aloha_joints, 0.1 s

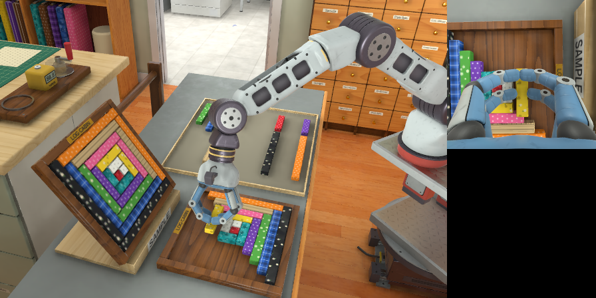R joints 5 52 64 25 50 27, 1105 11 51, 32 30 -90, 69 -72 0, 0, tips 18 -9 130, 18 4 130, -18 16 131, -18 -15 131. Torso joints 290. Base. Camera 1444 629 758, -42 -70 -58, -87 50 2
[0.090, 0.900, 1.114, 0.442, 0.869, 0.469, 0.00, 0.018, -0.009, 0.130, 0.018, 0.004, 0.130, -0.018, 0.016, 0.131, -0.018, -0.015, 0.131, 0.290, 0.000, 0.000, 0.000]

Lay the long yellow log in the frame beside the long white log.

[0.087, 0.899, 1.145, 0.452, 0.842, 0.456, 0.00, 0.018, -0.007, 0.130, 0.018, 0.001, 0.129, -0.018, 0.013, 0.129, -0.018, -0.012, 0.130, 0.290, 0.000, 0.000, 0.000]
